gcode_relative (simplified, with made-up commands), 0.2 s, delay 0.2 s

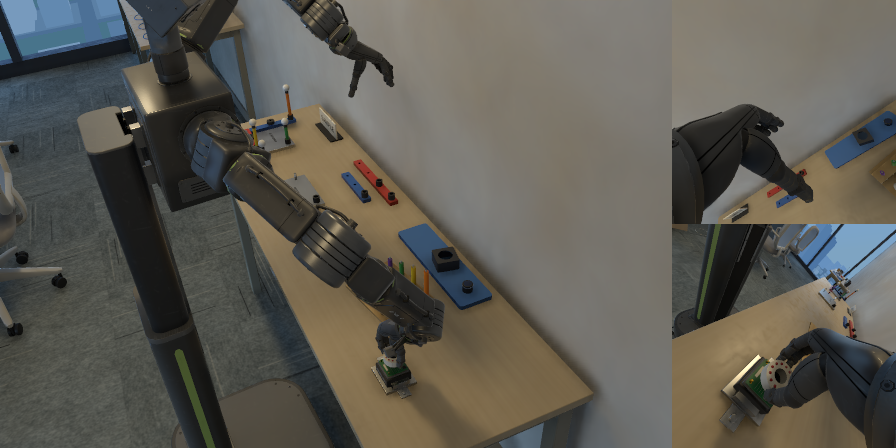R 293 -402 67, -1 1 -100, -10 99 1, 34, tips 14 12 105, 20 59 105, 4 59 106, -8 36 47, -17 33 45. L 474 -16 482, 0 0 -100, -100 0 0, 81, tips 13 10 103, 18 -89 104, 3 -90 105, -11 -90 102, -24 -88 86. Base. Camera -116 -1227 1079, 29 76 -58, 90 -42 -9

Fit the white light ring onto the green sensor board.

T1 G91 G1 X0.1 Y0.2 Z0.4 A0.0 B0.0 C0.0 S19.0
